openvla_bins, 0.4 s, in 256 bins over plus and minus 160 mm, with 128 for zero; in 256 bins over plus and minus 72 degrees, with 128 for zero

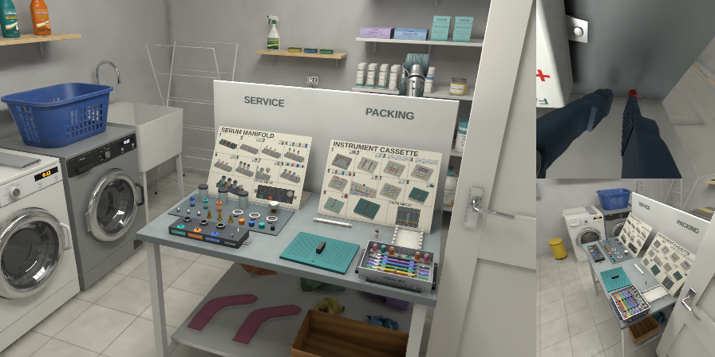R 610 46 1877, 5 99 -13, 90 -10 -42, 19. Base. Camera 786, 2 -93 -37

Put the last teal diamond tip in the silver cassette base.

116 144 127 128 123 128 53 128 128 128
